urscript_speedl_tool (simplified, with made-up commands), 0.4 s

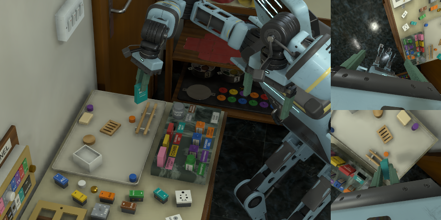R -54 1107 1440, -20 97 -16, -64 0 77, 17. L 276 821 1013, 0 100 0, -68 -1 73, 110. Base. Camera 1255, 2 64 76, 100 -3 0

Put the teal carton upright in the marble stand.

right: speedl(in_tool([-0.054, -0.259, -0.038, 0.30, 0.00, -1.20]), a=5)
right: rq_move(220)
left: speedl(in_tool([0.000, 0.000, 0.000, 0.00, 0.00, 0.00]), a=5)
left: rq_move(0)
set_base([0.000, 0.000, 0.000])
